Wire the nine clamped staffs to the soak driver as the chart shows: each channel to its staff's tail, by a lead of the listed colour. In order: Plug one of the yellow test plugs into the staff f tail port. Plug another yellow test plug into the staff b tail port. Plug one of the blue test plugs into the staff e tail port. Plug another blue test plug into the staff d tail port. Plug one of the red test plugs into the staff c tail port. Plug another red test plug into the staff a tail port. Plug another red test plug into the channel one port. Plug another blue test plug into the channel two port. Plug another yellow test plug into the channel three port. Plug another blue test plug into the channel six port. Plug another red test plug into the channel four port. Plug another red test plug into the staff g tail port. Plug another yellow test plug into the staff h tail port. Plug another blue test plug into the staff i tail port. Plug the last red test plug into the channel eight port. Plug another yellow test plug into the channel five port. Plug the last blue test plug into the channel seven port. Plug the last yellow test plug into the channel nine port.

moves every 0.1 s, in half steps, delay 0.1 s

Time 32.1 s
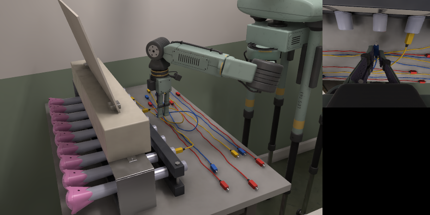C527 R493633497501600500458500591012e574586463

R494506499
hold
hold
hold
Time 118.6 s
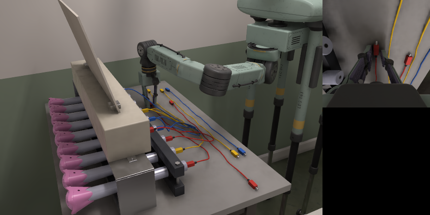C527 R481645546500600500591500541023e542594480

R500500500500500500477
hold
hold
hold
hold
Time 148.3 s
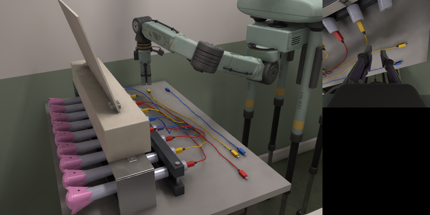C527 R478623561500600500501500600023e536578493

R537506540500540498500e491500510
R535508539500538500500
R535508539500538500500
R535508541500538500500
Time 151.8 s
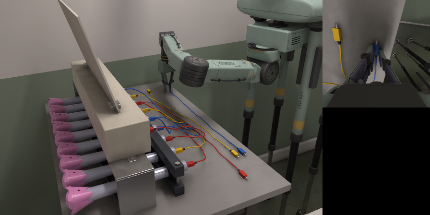C527 R501645587500600500587500550013e525593500

hold
hold
R502478498
R505454493500494500500e510472496
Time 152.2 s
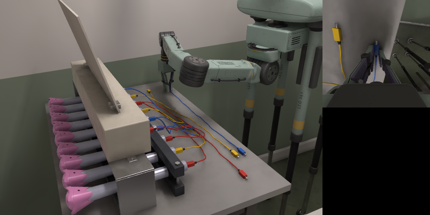C527 R502645587500600500587500550012e525592500

R504446489500482500500e513462496
R500450490500468500500
R488458488500462500500
R475462486500462500500
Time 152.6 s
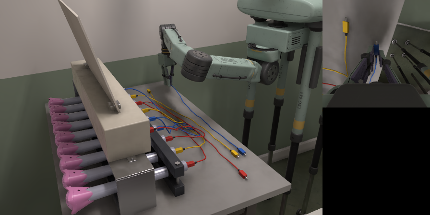C527 R502634585500600501578500563012e528585499

R467470483500462500500
R461478484498462500500
R459484483500460500500
R457488483500460500500e505482503
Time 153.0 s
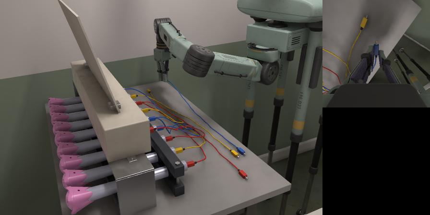C527 R495628581500600500557500582012e529582499

R455490483500462500500
R455492485500464500500
R455492485500462502500
R453494484498460502500
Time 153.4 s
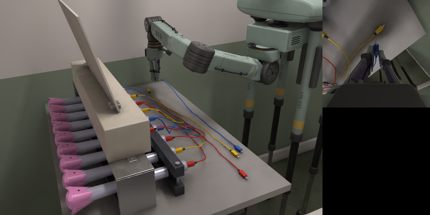C527 R485626578501600500532499595012e529579501

R455496483498460502500
R455498483500462500500e498490511
R455502483500462500500
R457506483500462502500
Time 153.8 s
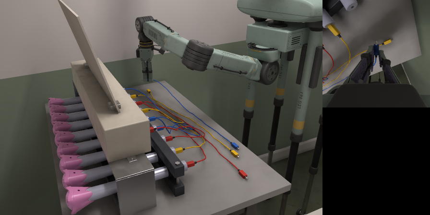C527 R475625574500600500503500600012e528578503

R457512483500462502500
R459516483500462500500
R463524484500462500500
R467528485500466502500e493504507
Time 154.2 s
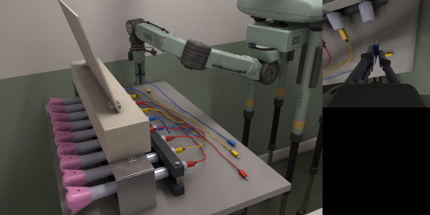C527 R466628571501600500476500597012e526580505

R469530487498474502500
R474526490500486502500
R485516492500494500500
hold
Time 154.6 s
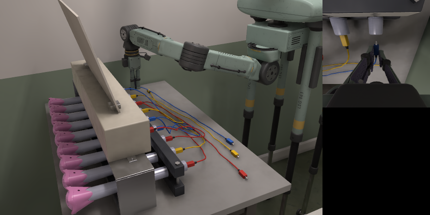C527 R460634568500600500460500592012e525581506

R500500500
hold
hold
hold
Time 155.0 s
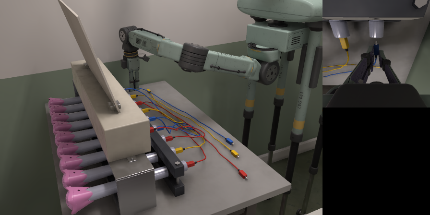C527 R460634568500600500460500592012e525581506

hold
R496498499500496500500
R491498497500494500500
R489500498
R489500496
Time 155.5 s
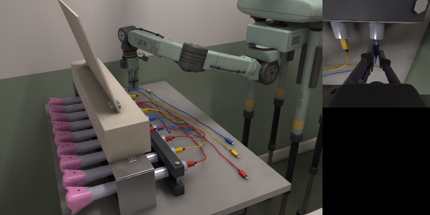C527 R459634568500600500458500591012e525582507

R489500494
R489500494
R487500494500500502500
R485500494
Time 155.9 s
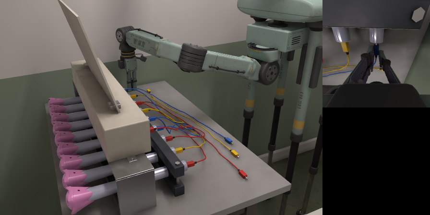C527 R457634567501600500458500591012e524582508

R483500493
R481500493
R480500491
R480500491
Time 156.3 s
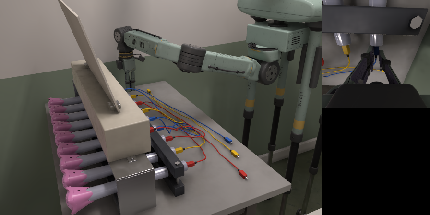C527 R456634567502600500458500591012e523583509

R476500490
R498502500500500502500
hold
R500500500499500504500
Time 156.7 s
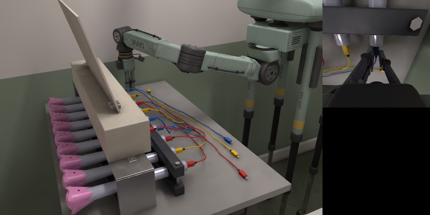C527 R456634566501600500458500591012e523583508

hold
hold
hold
R500498502500498502500
R502498502
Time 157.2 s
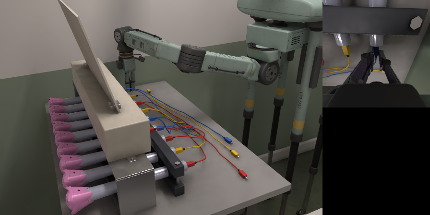C527 R456634566501600500457500590012e524583508

R502498502500500502500
hold
hold
R502498502500500500511
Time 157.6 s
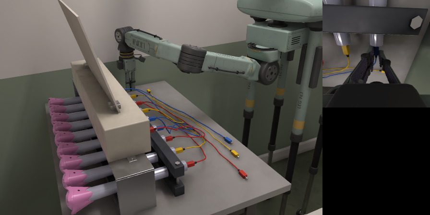C527 R456634566500600500457500590012e524583507

hold
hold
hold
hold
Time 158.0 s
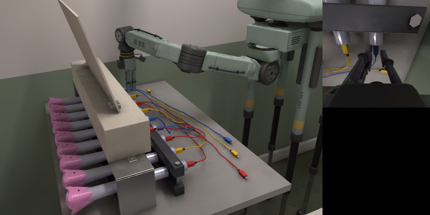C527 R456634567500600500457500590023e524583507

hold
R506488501
R515464506
R532444495500494500500e520466487
R548434470500486500500e539456465
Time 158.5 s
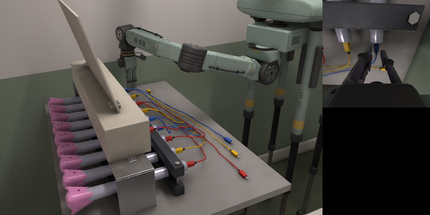C527 R458629567500600500457499590023e526579506

R559434439500478500500e554456444
R560442423500474498500e562466435
R558450413500472498500e570470432
R558456413500474498500e572474435
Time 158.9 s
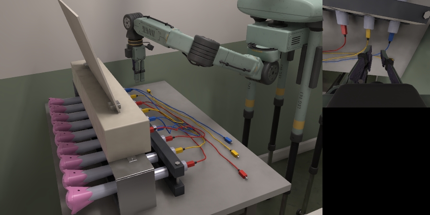C527 R470616554499600500443499582023e539571493

R560464411500474498500e577478438
R563474406500474498500e581486438
R563488404500474498500e585494439
R563500402500472498500e588500443
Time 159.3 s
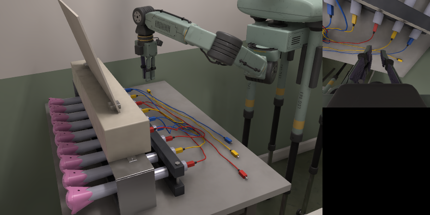C527 R483609536499600500429499570023e556568480

R565508402500472498500e592506444
R563510404500474498500e591510450
R565512402500474498500e594510456
R565514404500474498500e593512464
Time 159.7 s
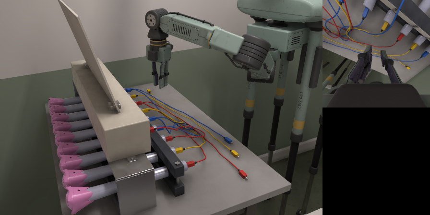C527 R496611515499600500416499555023e575570469

R565512404500472498500e594514470
R565512402500472498500e591518475
R563512402500474498500e590518481
R561512407500476498500e585516488
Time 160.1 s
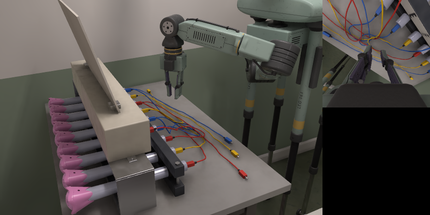C527 R510613495499600500407499537023e595573464

R561512407500474498500e582516492
R565512404500472500500e581516497
R563512406500474500500e575516500
R563512406500474498500e567516503
